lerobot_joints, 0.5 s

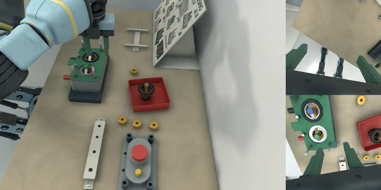R joints 8 123 53 109 125 -98 -29, 430 -327 173, 1 1 -100, 95 -30 0, 44. L joints 155 20 -79 85 -62 112 -107, 471 82 234, 0 0 -100, 0 -100 0, 110. Torso joints 272. Base. Camera 337 -945 661, 26 61 -75, 94 -33 5
{"right_j1.pos": 8.3, "right_j2.pos": 122.9, "right_j3.pos": 52.9, "right_j4.pos": 108.9, "right_j5.pos": 124.6, "right_j6.pos": -98.0, "right_j7.pos": -29.0, "right_grip.pos": 40, "left_j1.pos": 155.0, "left_j2.pos": 20.5, "left_j3.pos": -78.7, "left_j4.pos": 84.9, "left_j5.pos": -62.3, "left_j6.pos": 112.2, "left_j7.pos": -107.2, "left_grip.pos": 100, "t1.pos": 272.2, "forward.pos": 0.0, "left.pos": 0.0, "turn_left.pos": 0.0}

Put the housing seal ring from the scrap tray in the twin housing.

{"right_j1.pos": -5.8, "right_j2.pos": 127.9, "right_j3.pos": 50.5, "right_j4.pos": 86.0, "right_j5.pos": 117.3, "right_j6.pos": -94.1, "right_j7.pos": -57.0, "right_grip.pos": 40, "left_j1.pos": 154.9, "left_j2.pos": 20.5, "left_j3.pos": -78.8, "left_j4.pos": 84.9, "left_j5.pos": -62.3, "left_j6.pos": 112.2, "left_j7.pos": -107.2, "left_grip.pos": 100, "t1.pos": 272.2, "forward.pos": 0.0, "left.pos": 0.0, "turn_left.pos": 0.0}
